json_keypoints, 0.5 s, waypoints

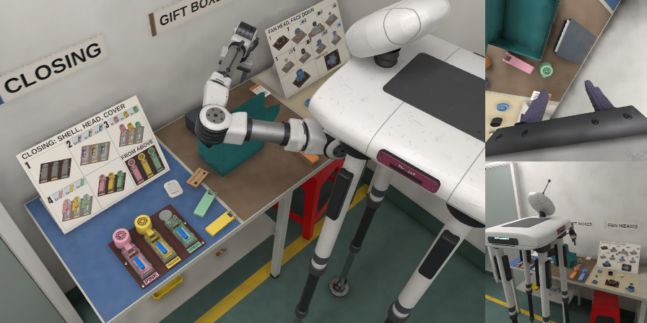R 727 -74 258, 33 -5 -94, 80 55 25, 70. Base. Camera -148 852 1283, 43 -49 -76, -74 -67 1
{"arm": {"points": [687.9, -67.8, 371.4, 691.8, -99.3, 247.3, 763.2, -49.6, 269.3]}, "base": [0.0, 0.0, 0.000]}

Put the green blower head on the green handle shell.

{"arm": {"points": [688.0, -67.1, 371.5, 691.8, -98.6, 247.4, 763.2, -48.9, 269.4]}, "base": [2.2, -54.0, 0.000]}
